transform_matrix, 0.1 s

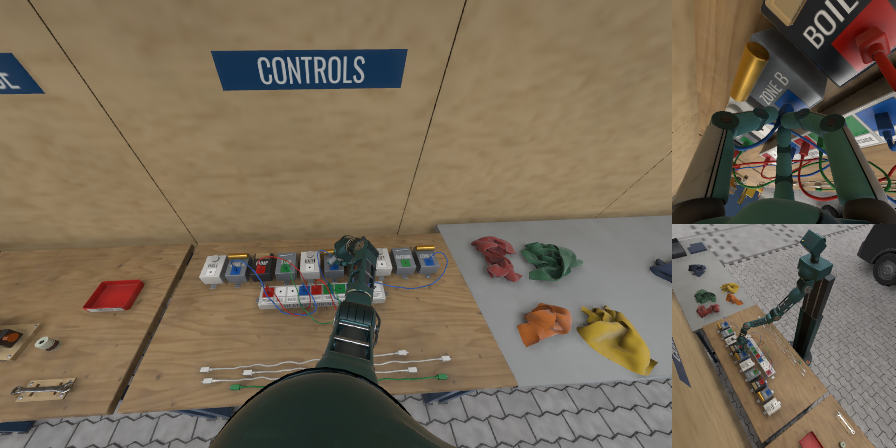R 644 -96 97, 20 36 -91, -98 2 -21, 11, tips 0 -17 151, 5 3 145, -16 9 151. Base. Camera 109 -13 876, 69 -11 -72, -16 -99 0
matrix: 0.059 -0.978 0.200 0.644 -0.931 0.018 0.364 -0.096 -0.360 -0.208 -0.910 0.097; gripper: 0.011; thumb: 0.000 -0.017 0.151; index: 0.005 0.003 0.145; middle: -0.016 0.009 0.151
base: 0.000 0.000 0.000

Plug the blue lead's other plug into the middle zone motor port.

matrix: 0.044 -0.986 0.158 0.645 -0.952 0.006 0.306 -0.092 -0.302 -0.164 -0.939 0.105; gripper: 0.009; thumb: 0.000 -0.016 0.151; index: 0.003 0.002 0.144; middle: -0.015 0.009 0.151
